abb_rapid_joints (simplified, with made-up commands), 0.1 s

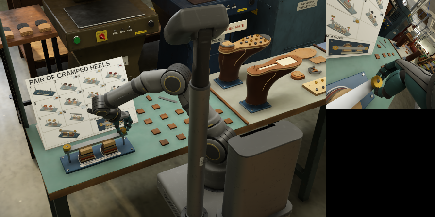R joints -29 33 20 93 -46 78 131, 431 217 92, 0 -1 -100, 43 -90 1, 23, tips 5 22 104, 20 58 105, 4 57 105. Torso joints 522. Base. Camera -814 614 1133, 74 -34 -59, -43 -90 -2
MoveAbsJ [-29.0,32.7,19.5,93.4,-45.9,77.7,131.0], v10, fine, tool0;
g_MoveTo 23.3;
Set_thumb [4.7,21.6,103.7];
Set_index [19.5,58.1,105.3];
Set_middle [3.8,56.9,105.2];
Set_torso [521.8];
Set_base [0.0,0.0,0.0];

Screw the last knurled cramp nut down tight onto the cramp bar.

MoveAbsJ [-28.0,29.4,20.3,98.7,-49.5,71.7,125.8], v300, fine, tool0;
g_MoveTo 34.2;
Set_thumb [8.2,14.1,103.7];
Set_index [19.0,65.1,105.3];
Set_middle [3.8,63.4,105.2];
